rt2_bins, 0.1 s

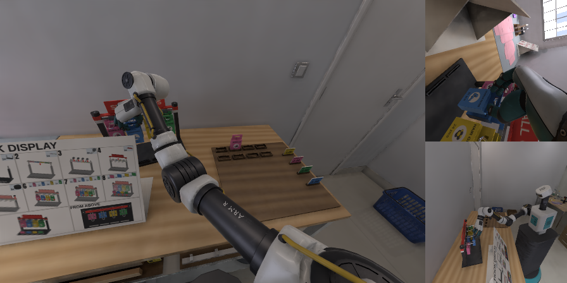R 721 -32 203, 52 0 -85, 1 100 0, 24, tips 15 28 124, 23 66 125, 7 67 124, -10 40 66, -21 39 59. Base. Head -31 33. Camera 129 -47 539, 65 -43 -62, -51 -86 6

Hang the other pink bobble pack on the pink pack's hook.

0 130 128 128 128 128 129 180 128 124 129 128 130 129 128 130 129 128 128 128 128 128 129 128 128 128 128 128
